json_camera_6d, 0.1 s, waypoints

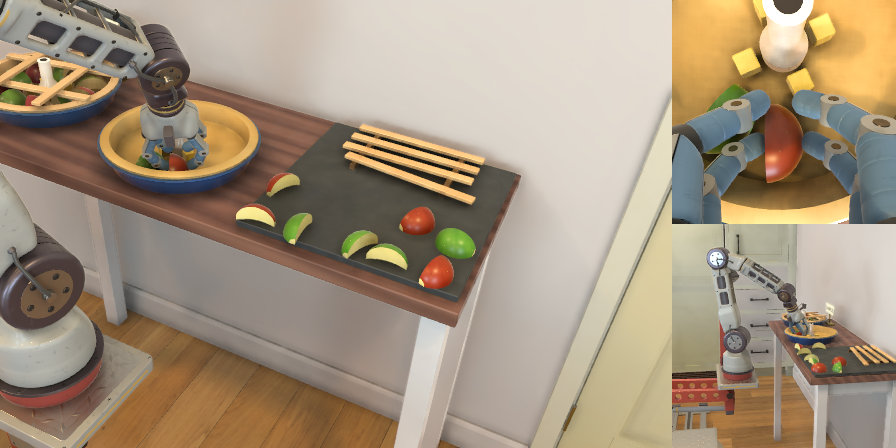R -279 -123 1198, -8 45 89, 99 -6 12, 15, tips 19 -17 146, 18 14 145, -18 21 147, -18 -21 147. Base. Camera 683, 7 -80 -60
{"arm": {"position": [-0.279, -0.123, 1.198], "rotation": [-0.110, -0.889, 0.446, 0.991, -0.060, 0.123], "gripper": 0.015, "thumb": [0.019, -0.017, 0.146], "index": [0.018, 0.014, 0.145], "middle": [-0.018, 0.021, 0.147], "ring": [-0.018, -0.021, 0.147]}, "base": [0.000, 0.000, 0.000]}

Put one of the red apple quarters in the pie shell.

{"arm": {"position": [-0.279, -0.118, 1.201], "rotation": [-0.109, -0.889, 0.445, 0.990, -0.059, 0.124], "gripper": 0.034, "thumb": [0.019, -0.025, 0.147], "index": [0.018, 0.025, 0.147], "middle": [-0.018, 0.025, 0.147], "ring": [-0.018, -0.025, 0.147]}, "base": [0.000, 0.000, 0.000]}
